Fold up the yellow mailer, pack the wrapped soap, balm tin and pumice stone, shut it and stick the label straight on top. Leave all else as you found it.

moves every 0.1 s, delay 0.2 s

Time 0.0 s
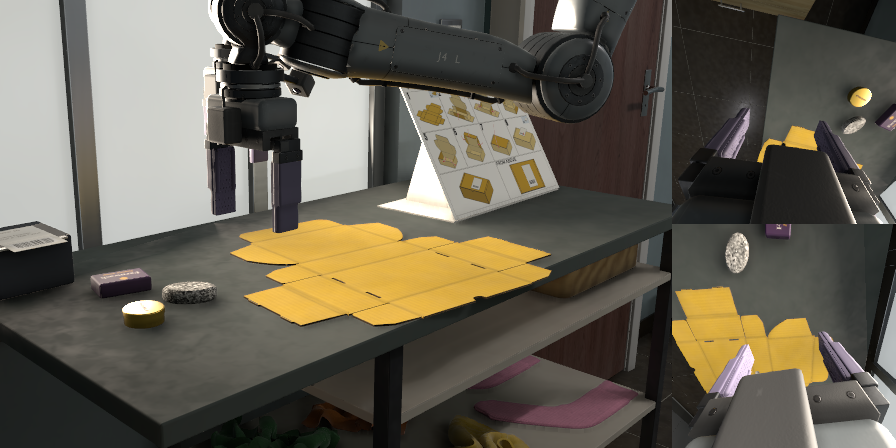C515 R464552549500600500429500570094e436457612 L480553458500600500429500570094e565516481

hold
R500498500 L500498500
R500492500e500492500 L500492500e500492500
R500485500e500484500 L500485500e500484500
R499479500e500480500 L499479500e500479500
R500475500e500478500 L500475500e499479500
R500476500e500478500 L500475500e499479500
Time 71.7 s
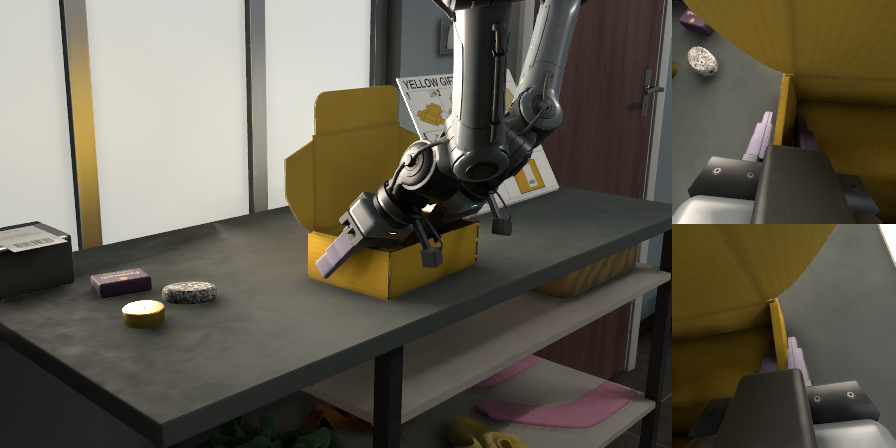C515 R538590570451576542565500576014e597482597 L500590527441575530565523572032e537484453

L499497500514501492500
L499499500510501496500
L502499501505501499500
hold
hold
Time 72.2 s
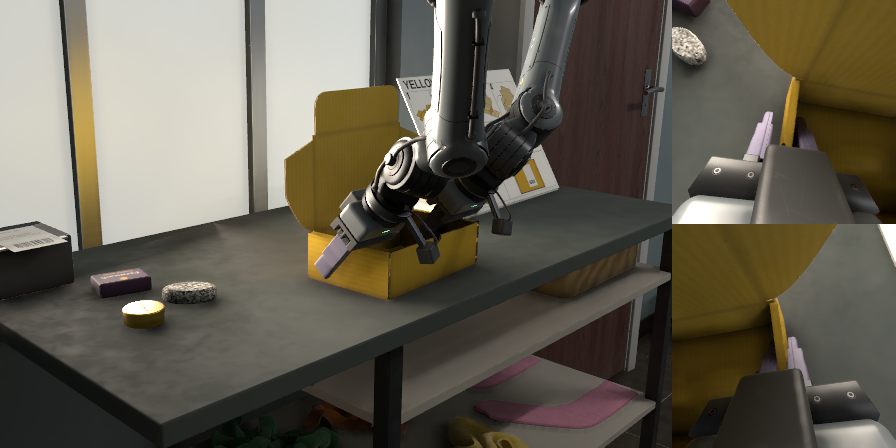C515 R538590570451576542565500576014e597482597 L500589527449575542565501576032e532481447

hold
hold
L499499497495500505500
L497498494489499510500
L496500494487499512500
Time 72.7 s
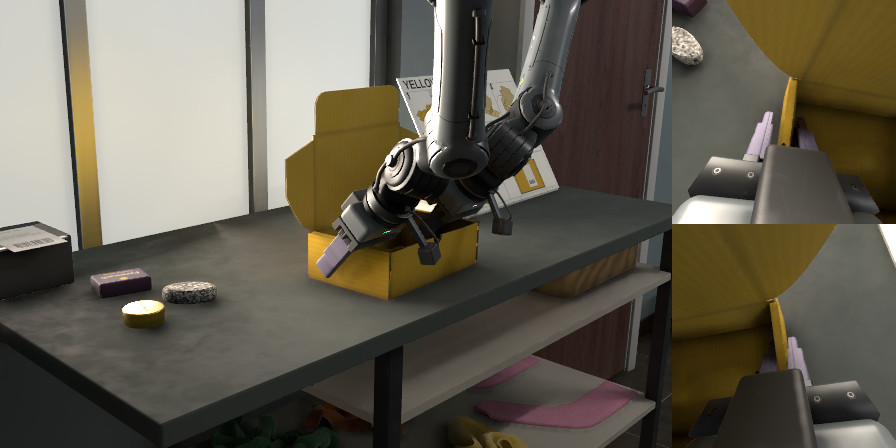C515 R538590571451576542565500576014e597481597 L500588527447574541566505575032e533481448

L494502492487500511500
L494502492491500507500
L494505492
L494507492
L496508495498499501500
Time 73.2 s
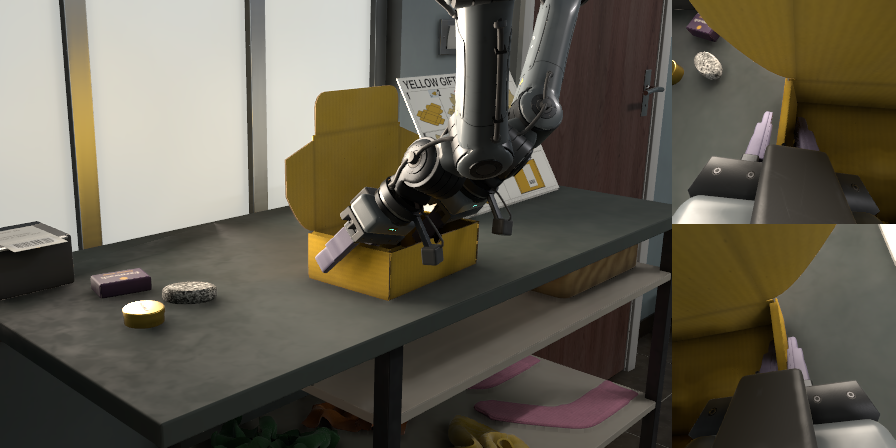C515 R537590570450576542565500576014e597482597 L499588526437572530564526573033e538484454

L496509495
L496510495
L496511495
L496511495
L496512495
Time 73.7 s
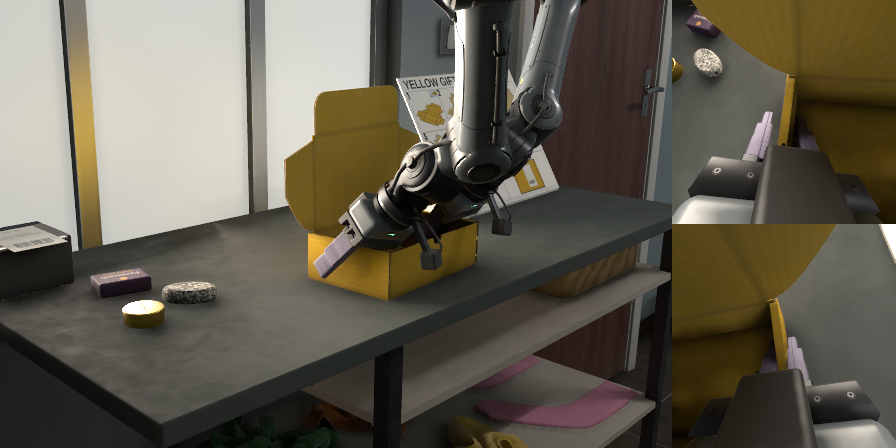C515 R537590570450576542565500576014e597481597 L499590526438573529564525573033e538485455

L496513496
L496514496
L495514496
hold
hold
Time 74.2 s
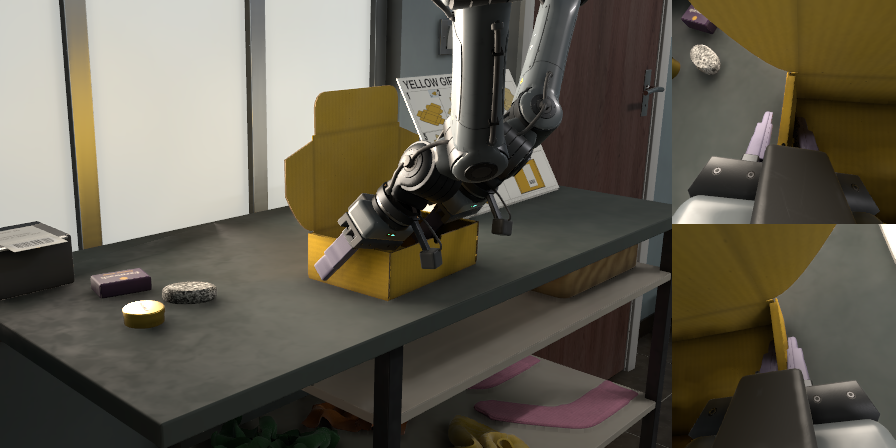C515 R537590570450576542565500576014e597481597 L500591526440575528564525572033e538485455

L497506499507500501500
L500500503513499496500
L501497504515499494500
L502495505515500493500e486492484
L502497503510501495500
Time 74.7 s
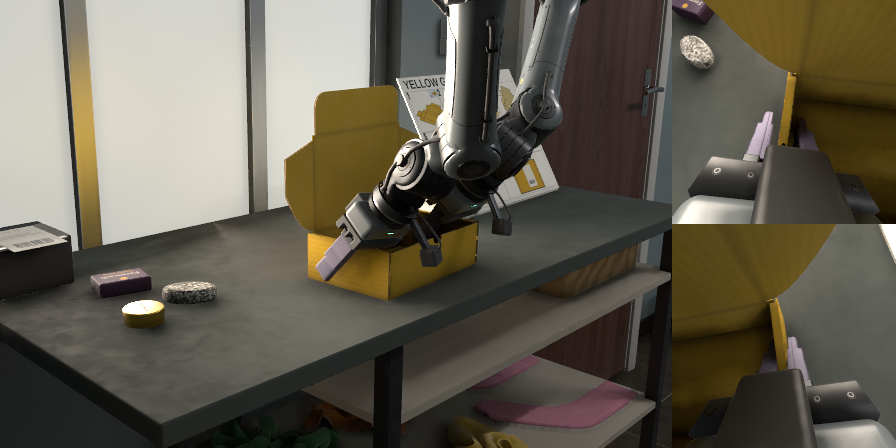C515 R537590570451576542565500576014e597482597 L500590527446576536565510576032e535483450

hold
hold
L501500500501500500500
hold
hold
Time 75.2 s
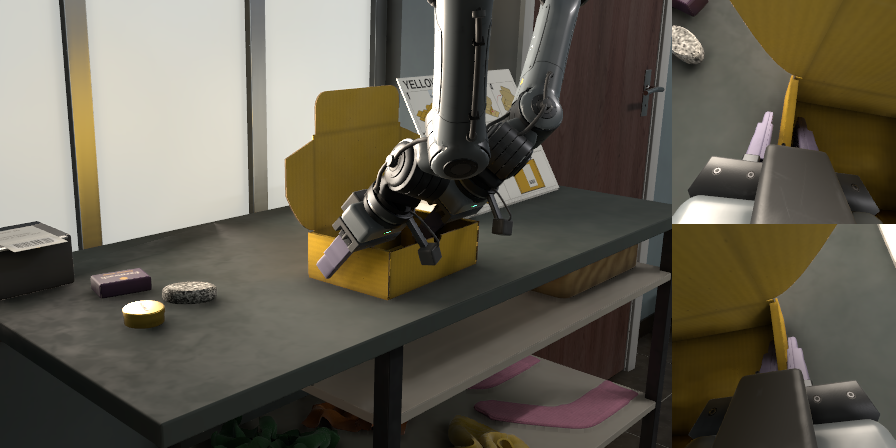C515 R538590570451576542565500576014e597482597 L501589527449575543565500576032e532481447

R503506503502499502517
hold
hold
hold
hold
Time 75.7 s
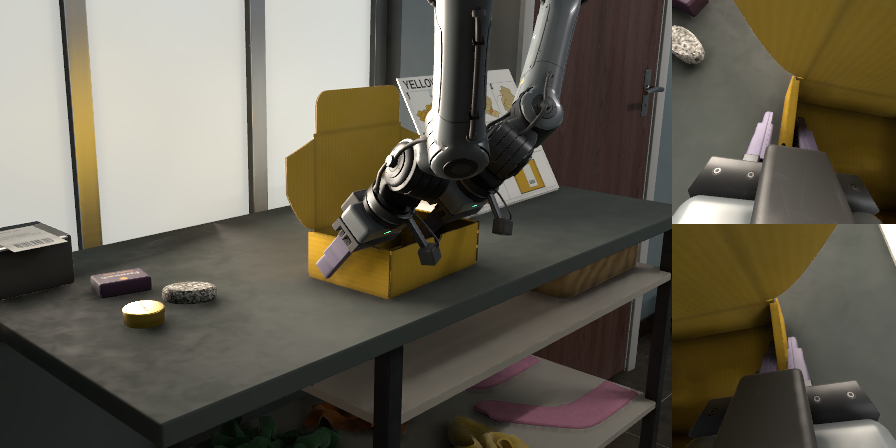C515 R538590571450576542565501576027e597482597 L501589527449574544565500576032e532481447

hold
R503505503503500502506 L501499501500500500504
R502498501503501502500 L501493501500501500500
R500489500e503501500 L500484501
R497472500e506496511 L501469498
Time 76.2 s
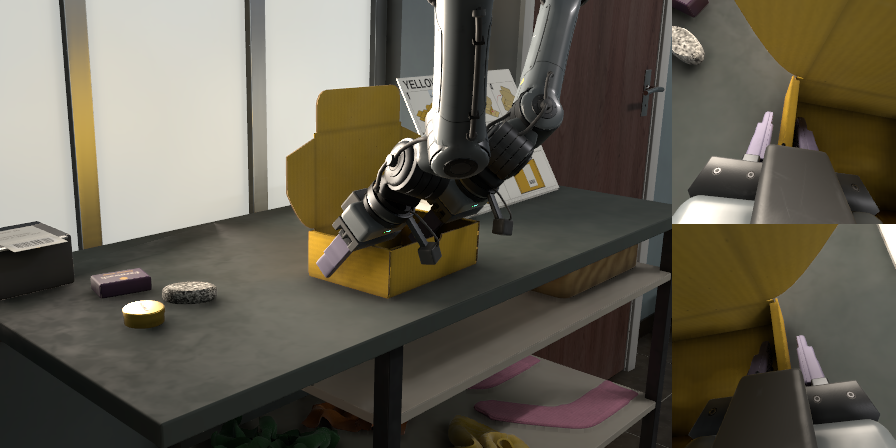C515 R538590571451576543566500575037e597482597 L501587528450574544566500575032e532481446

R498458503501500500500 L502456495
R504454506497500497500 L497454487
R513457506493500494500 L487461478
R528469505489500490500 L477479467500496498500
R540481503485500487500 L468496461500491494500
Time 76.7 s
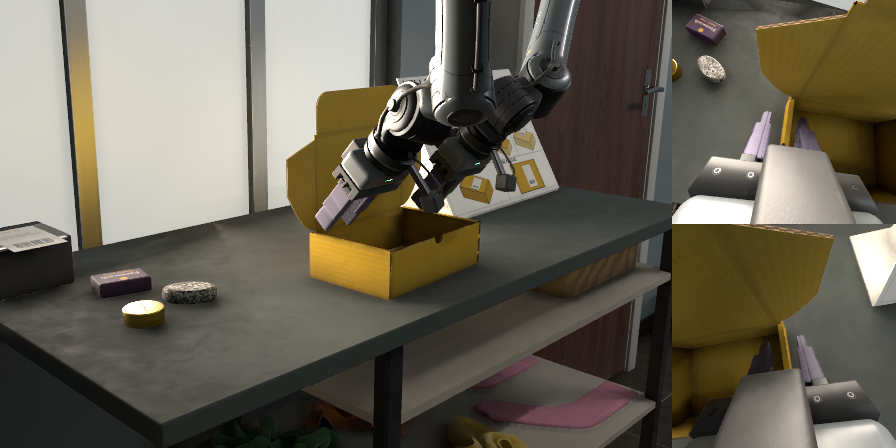C515 R541569572454580539566501575037e604475612 L499566522450575544566500575036e528469431

R546489504484500487500e582498509 L464506464499486491500
R545493505485499488500 L463510470499483490539
R535496504487499489500 L463511481499483490500e482496499
R526498501488499489500 L463511490499484490500
R518498501489499489500 L460510497499483490500
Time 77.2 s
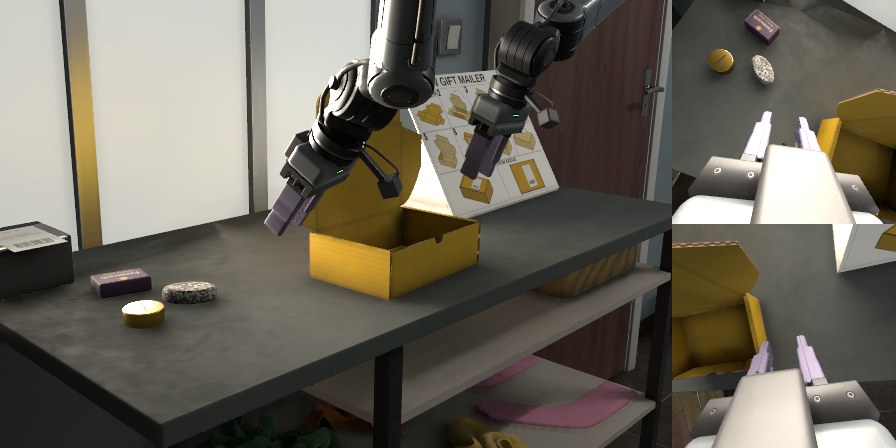C515 R563563574475596515566506575037e643474615 L481568505453583531544492589036e518462424

R511499502493500493500 L458512505498482488500
L455513512498480487500
L452512516499479487500
L454513515499479486500
L455513515498479486500
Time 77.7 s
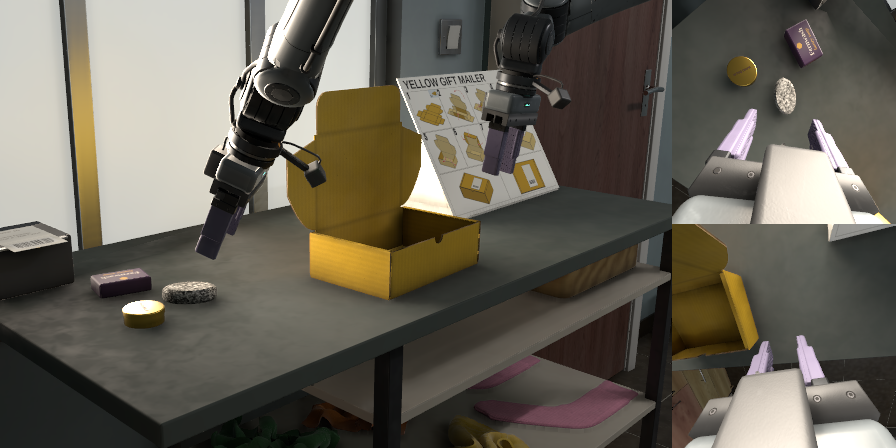C515 R568562575485599504566507575037e651477606 L456575508465593514507488599075e511472436

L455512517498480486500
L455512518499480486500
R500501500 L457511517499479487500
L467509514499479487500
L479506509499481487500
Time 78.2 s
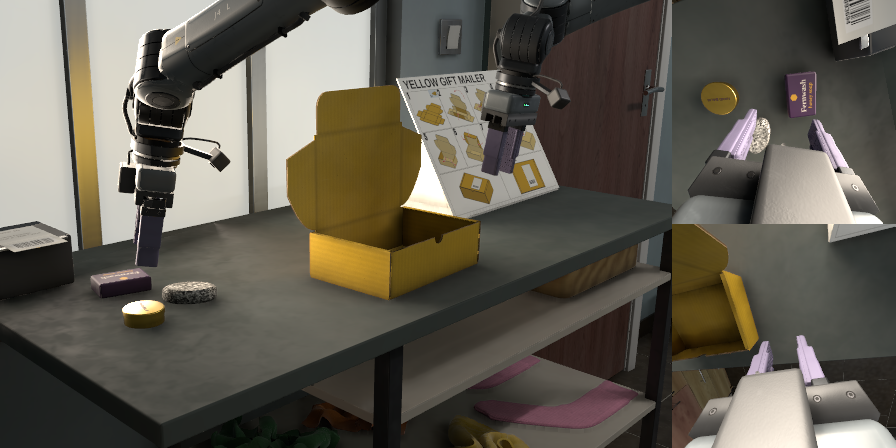C515 R568562574485599504566507575037e650477606 L430582517488599502465494593075e499485469

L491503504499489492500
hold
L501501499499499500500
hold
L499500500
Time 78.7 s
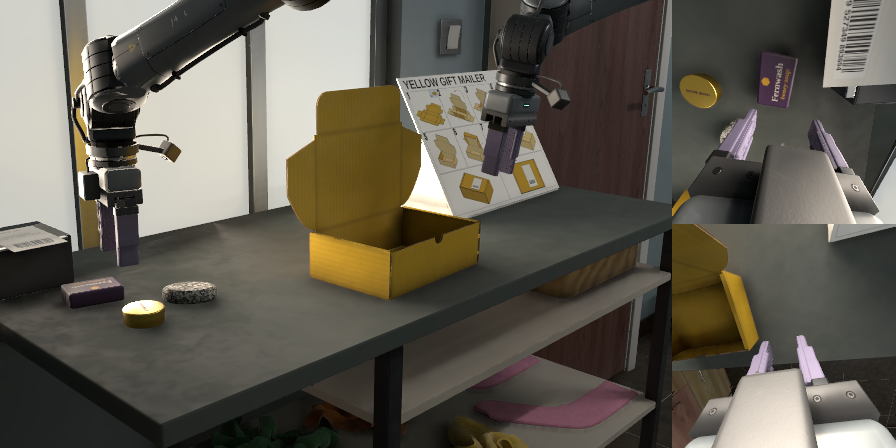C515 R568562574485599504566507575037e651477606 L425583519500600499448500585075e490484482

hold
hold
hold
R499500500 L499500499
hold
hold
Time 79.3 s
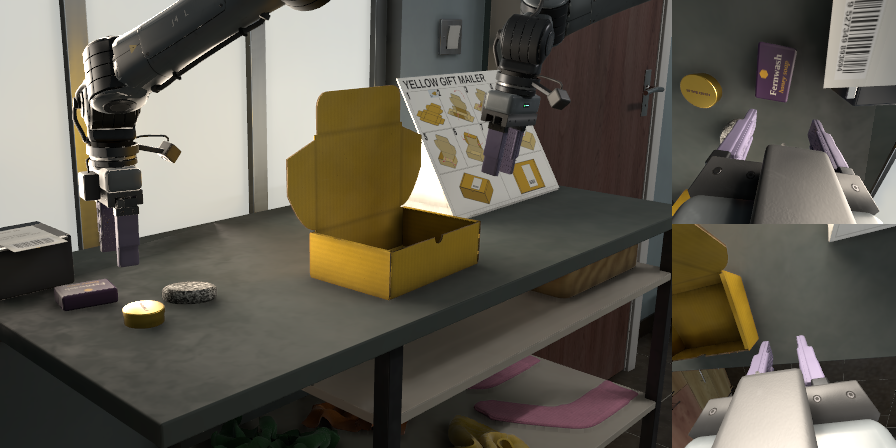C515 R568562574485599504566507575037e650477606 L425583519500600499448500585075e490484482

hold
L493501489500500500490
L485503478
L481505474501499500500
L483509477
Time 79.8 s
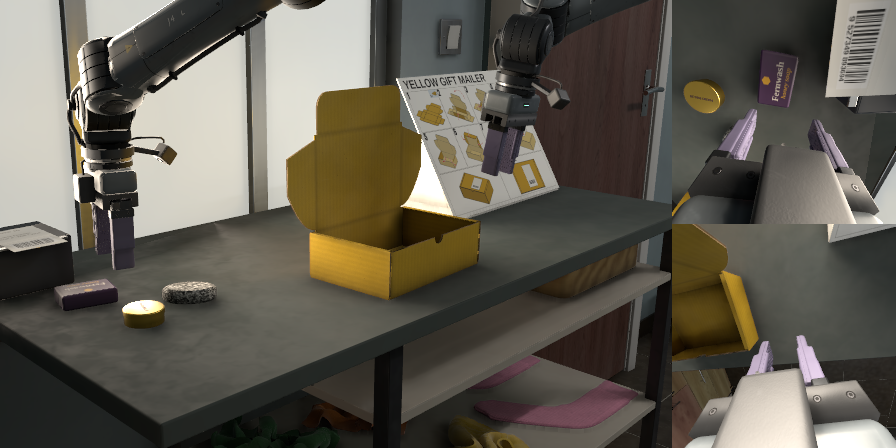C515 R568562574485599504566507575037e650478606 L421584514500600499448500585075e488483481

L488518485
L493524494500499500500
L497520499
L499511500
L500505499
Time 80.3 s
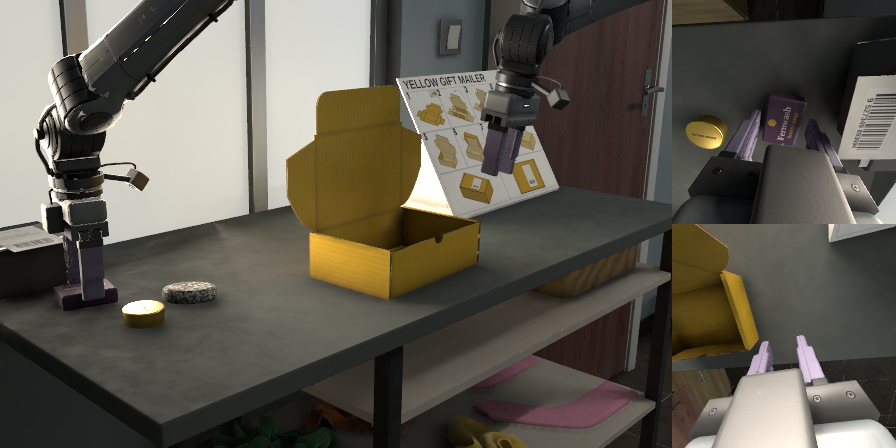C515 R568562575485599504566507575037e650477606 L416593508500600501446500584065e476476489

hold
hold
L501500500
hold
hold
